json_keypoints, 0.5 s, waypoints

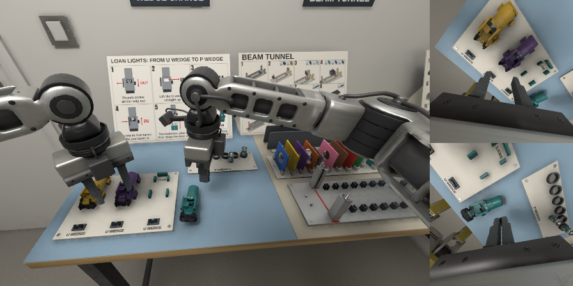R 431 -18 77, -2 1 -100, 96 -28 -2, 5. L 403 179 80, 0 0 -100, 55 -84 0, 46. Base. Camera 127 -10 396, 80 -9 -59, -11 -99 0
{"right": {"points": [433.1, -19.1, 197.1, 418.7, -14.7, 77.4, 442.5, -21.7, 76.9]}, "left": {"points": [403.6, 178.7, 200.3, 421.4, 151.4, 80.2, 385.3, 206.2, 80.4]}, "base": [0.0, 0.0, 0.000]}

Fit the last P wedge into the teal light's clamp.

{"right": {"points": [401.6, -1.9, 182.7, 386.8, -0.2, 63.2, 406.8, -2.9, 62.4]}, "left": {"points": [429.9, 232.0, 199.2, 425.5, 199.3, 79.3, 433.3, 264.4, 79.2]}, "base": [-0.1, 0.0, 0.000]}
